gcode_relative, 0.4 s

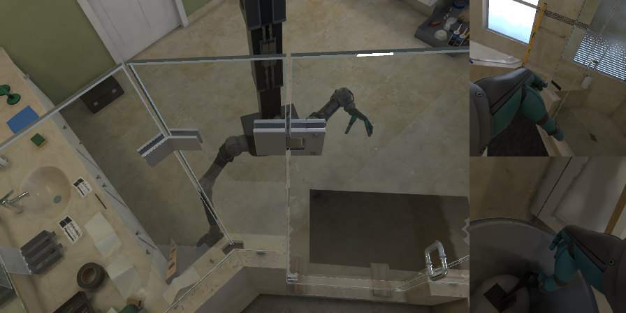R 476 -612 255, 20 -15 -97, 66 -71 25, 39, tips 15 10 115, 14 84 116, 7 43 74, -10 40 66. L 246 426 1052, 76 -33 -55, -49 -86 -16, 96, tips 15 12 123, 21 -106 124, 4 -106 125, -13 -107 122. Base. Camera 1104 -218 2668, -49 -2 -87, 20 97 -14

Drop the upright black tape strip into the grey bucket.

T1 G91 G1 X-0.9 Y1.1 Z52.7 A0.0 B0.0 C0.0 S39.5
